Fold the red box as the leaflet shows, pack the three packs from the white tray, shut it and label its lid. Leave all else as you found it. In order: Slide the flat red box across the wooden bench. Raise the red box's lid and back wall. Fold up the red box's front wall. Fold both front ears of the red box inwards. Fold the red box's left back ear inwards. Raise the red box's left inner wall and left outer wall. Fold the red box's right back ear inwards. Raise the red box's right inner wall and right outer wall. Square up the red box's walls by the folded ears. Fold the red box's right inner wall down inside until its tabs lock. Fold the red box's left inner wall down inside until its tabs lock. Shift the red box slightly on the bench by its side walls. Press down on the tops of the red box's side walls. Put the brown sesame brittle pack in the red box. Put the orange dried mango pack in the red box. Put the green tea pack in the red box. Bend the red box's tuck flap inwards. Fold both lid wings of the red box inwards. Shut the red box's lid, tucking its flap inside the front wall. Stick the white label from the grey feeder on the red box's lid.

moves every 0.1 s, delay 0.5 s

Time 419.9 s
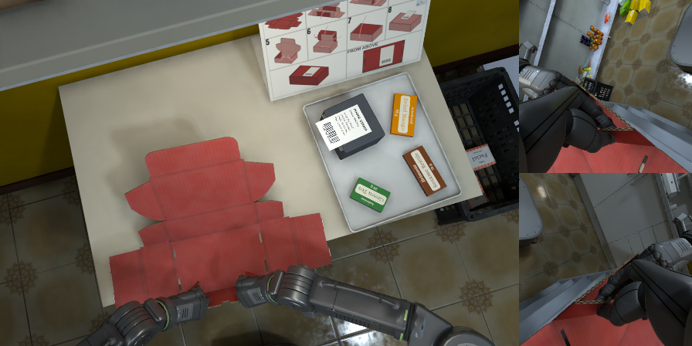C577 R499753241493594533415511449000t508532604i518539602m506546606r492536547l482535543e587686215 L466753234493594533401489511000t508469604i518463604m505455605r491464547l482465542e397682175

R510496513498511504500 L488496505499486496500
R511497513497511504500 L487496505499485496500
R512497512497511503500e507499496 L487497503499485495500
R512498511497511503500 L487498501499485496500
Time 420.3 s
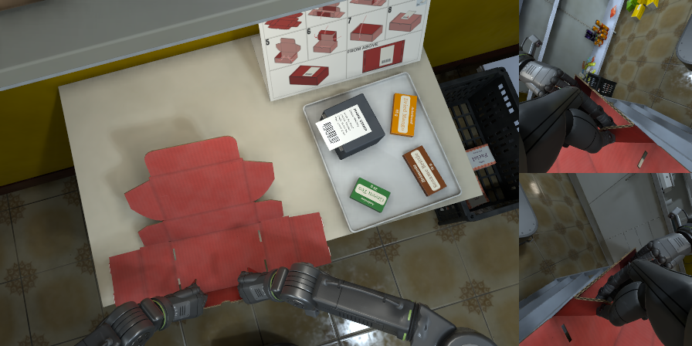C577 R501752244492594533410508456000t509532604i519539603m505545606r492536547l482535543e589686214 L464752236493594533400492500000t510468604i519461604m506455605r491464547l482465542e396681174

R512499510497511503500 L488499499499486496500i497507497
R512499509497510503500 L489499498499486496500
R510500507497510503500t506524488i500495498m498485491 L491500498499486496500i497509496m499514491e494501493
R508500505498510503500 L493500498499486496500e493505493
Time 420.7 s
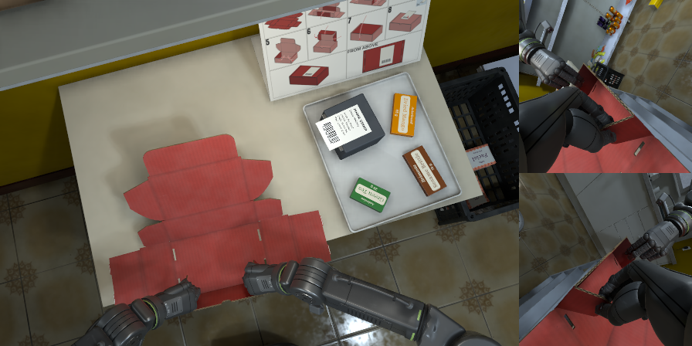C577 R503751248492595531406503465000t511533604i518542603m506545605r492536547l482535543e591687213 L461751237492595531401496487000t512468604i520460605m505456604r491464547l482465542e395680172

R506500504498511503500 L495500498500486496500e493508493
R505500503498511503500 L496500498500487496500
L497500498500490497500
hold
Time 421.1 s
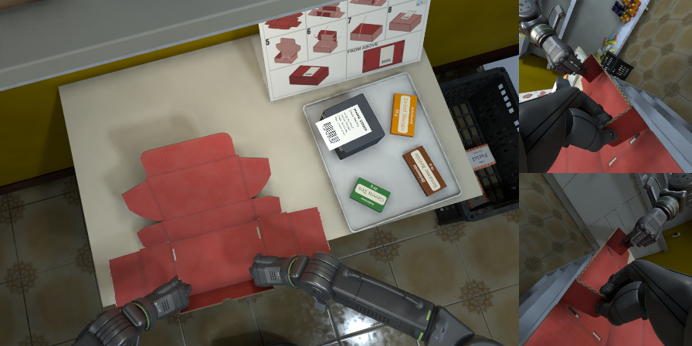C577 R507751252492596528403499477000t513533603i518543603m505544604r492536547l482535543e595687211 L456751237492596529405501470000t514468604i519458605m505457603r491464547l482465542e392678168

Lt507474487
hold
hold
hold
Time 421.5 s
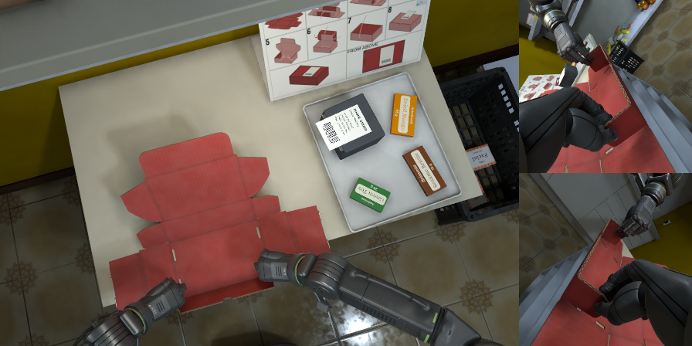C577 R509751253492596527401495489000t514533604i520543603m506543604r492536547l482535543e596686210 L454751237492596527410505456000t514468604i521458605m505458603r491464547l482465542e390680166

R500499499t502514495i499497499m499492496 L501499499t504485494i498505498m499508495
Rt500501500i500499500m500499500 Lt500499500i500501500m500501500
R500498499t500499500i500501500m500501500 L501498499t500501500i500499500m500499500
Rt500499500i500502500m500502500 Lt501501500i500498500m500498500
R500498498t500499499i500503499m500502499 L500498499t501501499i500495500m500498499
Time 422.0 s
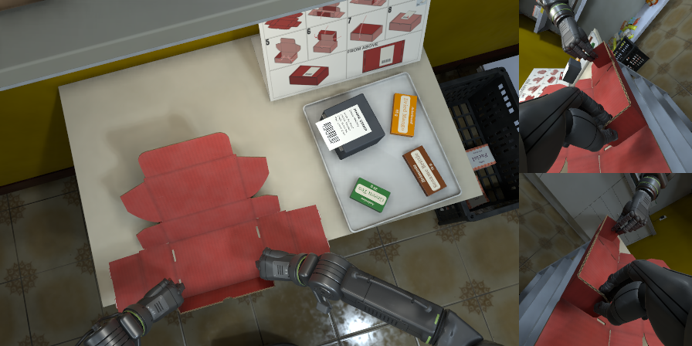C577 R510751254492596527401494491000t514533604i520543604m506544604r492536547l482535543e597686210 L454751237492596526412506453000t514468604i521458606m505458603r491464547l482465542e390680166

R501496497500501500500t500498500i500503500m500503500 L500496497501500500500t501501499i500495500m500497500
R503484490502502501500t500492500i501509501m500510500r500499502l500499501 L501488492502499500500t500506499i501487499m500492501r500500501l500500501
R503473484504504503500t500487501i501515502m499515501r500498505l500498504 L501479486504498500500t499506500i500489499r500500503l501502504
R495469487504509505500t499483501i500520502m499519501r500499504l500499503 L495474484504496496500t499504500i500492499m500494501r500501503l500501503
R484473496502515507500t499481500i500521501m499519501r500498504l501499504e495476499 L487475485504495492500t499500501m500497501r500502505l501501505
R473482508499518508500t500481500i499520500m500519500r500500504l501499503e481479509 L477484493501495487500r500501503
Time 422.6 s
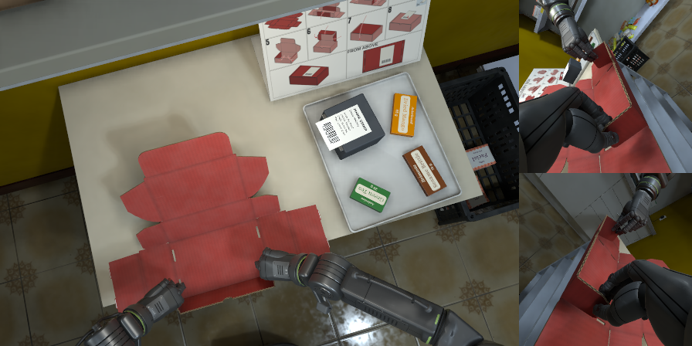C577 R510750254492596527401494491003t513530604i520545603m507546604r492536547l482535543e597686210 L454750237492596526412506453002t514471605i520457606m505456603r491464547l482465542e390679166

R466490517497519509500t500481500i500519500m500518500l501499503 L470494501499496484500r500500503l501501503
R464495522496520510500t500482499i500516499m500518500r500501503 L467501507498496483500r500500502l500501502
R463498523495521510500l500500501 L466505509497496483500l500500501
R463498523496521510500i500504499r500500501l500500501 L466506510497496483500r500500501l500500501
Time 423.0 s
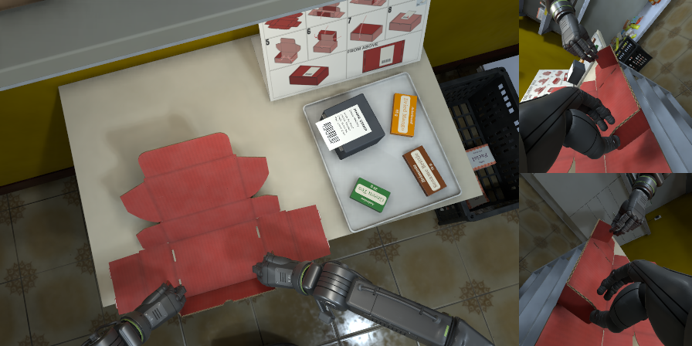C577 R510743250491595531400491498034t513516605i520563606m506563605r492534551l482534546e599680207 L454744233493595530413509451017t513476604i520446605m505448604r491465550l482466546e386678159

R463498523496521510500 L465507511498496482500r500500501
R465500524496521510500 L466508515500495482500
R467503523496521510500 L467511520502494483500
R473512519496521510500 L471514528504493485500r500501501
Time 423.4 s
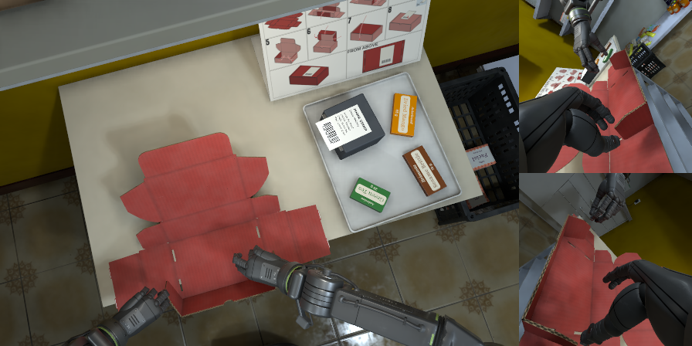C577 R499739256488595529404482519081t513493604i520587605m506586606r492534555l482533549e590677212 L445742233508595529419523447016t513475605i520446606m505447605r491465554l482467549e381685150

R481521514496521510500 L475517535506492487500
R489532508496521510500 L479519540508492489500e514545517
R496539504496520509500 L482520541509491490500e518549518
R500539501497518508500 L483520540509491491500e522551519
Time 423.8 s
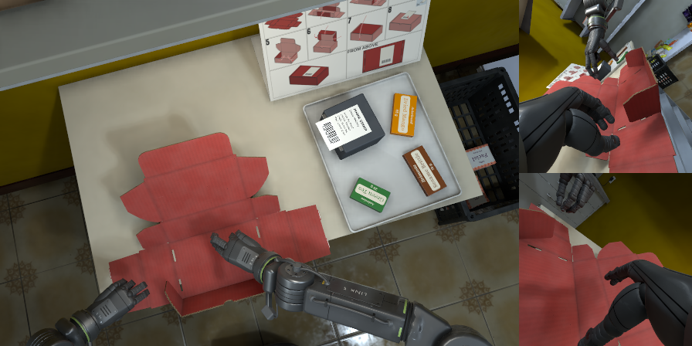C577 R487739263485595527413474542081t512490603i520589604m506590606r492534555l482533550e581684218 L434744238525593527427537442016t513475605i520446606m505447605r491466555l482467550e379696147

R501534500497515507500 L485519536509492492500e525547519
R501523499499510505500 L490513524506494494500
L495508513
R501504498500502501500 L499502504502498499500
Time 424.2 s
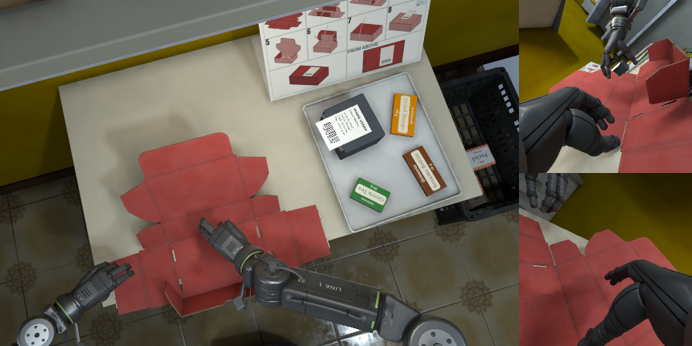C577 R480746268481595526428469562081t512490603i520589604m506590606r492534555l482533550e576697220 L426749249536586536438551440016t513475605i520446606m505447605r492466556l482467550e383709151

hold
hold
hold
hold
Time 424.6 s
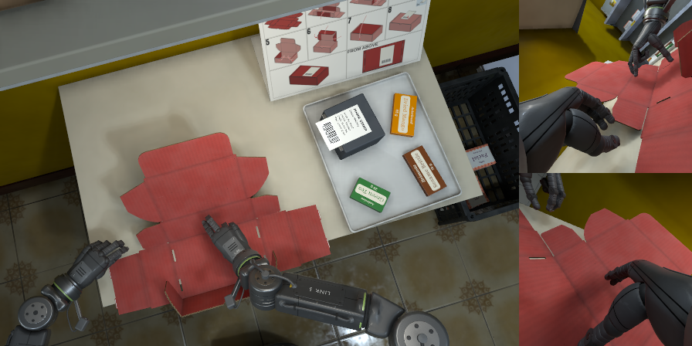C577 R480757268479594526441466573081t512490603i520589604m506590606r492534555l482533550e575707219 L421755261540579545448561440016t513475605i520446606m505447605r492466556l482467550e389720156

hold
R502499500 L502499500
hold
hold
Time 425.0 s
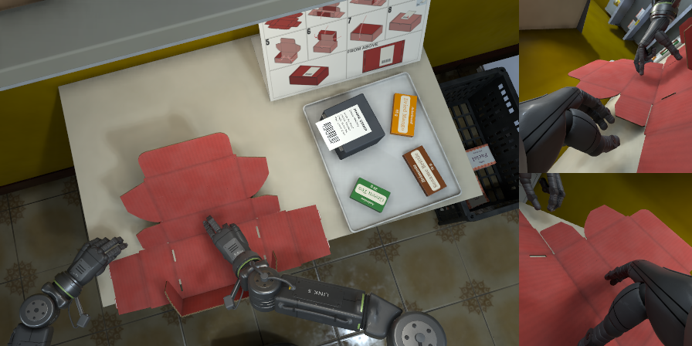C577 R480757268479594526442466574081t512490603i520589604m506590606r492534555l482533550e575707218 L421755261540579547449562440016t513475605i520446606m505447605r492466556l482467550e389721156

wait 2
R502504499500501500500 L501504514
R503509499 L505509528500501500500e528515533
R503513500 L519513535e536518539
R502513500 L532514529
R502509499 L533510510500501501500
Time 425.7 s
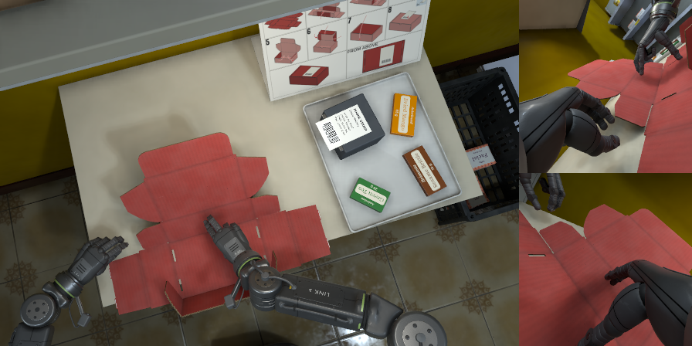C577 R480757268479594526442466574081t512490603i520589604m506590606r492534555l482533550e575707218 L421755261540579547449562440016t513475605i520446606m505447605r492466556l482467550e389721156

R501509498 L526505489500503501500
R501509499 L517500477499506502500
L514497473496510504500
L512492477494513507500i500501499
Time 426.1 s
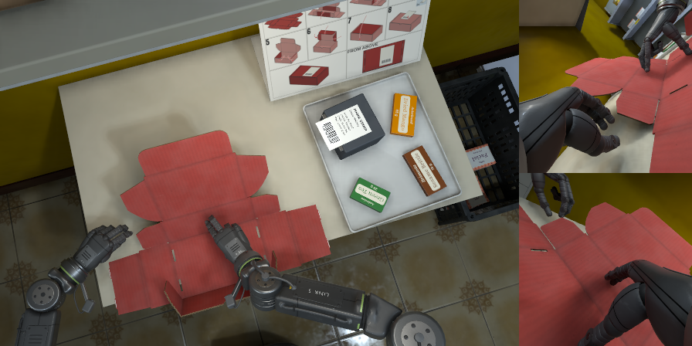C577 R481760268479594526442466574081t513489603i520589604m506590606r492534555l482533550e575709218 L425759271541579546448562441016t513475605i520446606m505447605r492466556l482467550e398726166

Rt502498500 L512488482492515509500
Rt502497499 L512487487491516512500
Rt503497499m499500500 L513486490490516513500
L515487493490515514500
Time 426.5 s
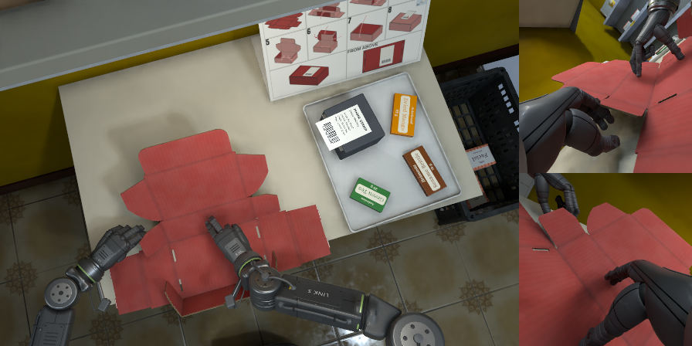C577 R481760268480594526442467575081t511491604i520589604m506590605r492534555l482533550e574709218 L432760266542580543444560443016t513475605i520446606m505447605r492466556l482467550e397726163

L517488495490514515500i501499501
Rt503496499 L517489498491514516500
L518491499491514517500m500499500e515474526
L519492501492513517500
